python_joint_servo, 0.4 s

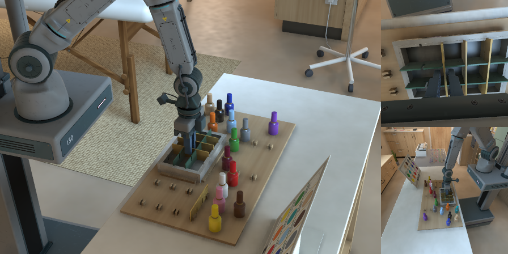R joints -21 44 -4 122 11 15 12, 454 118 58, 0 -1 -100, 10 99 -1, 14. Torso joints 533. Base. Camera 897 -1148 1043, -27 78 -56, 95 31 -3
arm.servo_j([-0.359, 0.764, -0.077, 2.133, 0.196, 0.256, 0.213])
arm.gripper.move(0.014)
torso.move(0.533)
base.move(0.000, 0.000, 0.000)

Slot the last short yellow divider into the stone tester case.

arm.servo_j([-0.258, 0.669, -0.047, 2.131, 0.072, 0.346, 0.020])
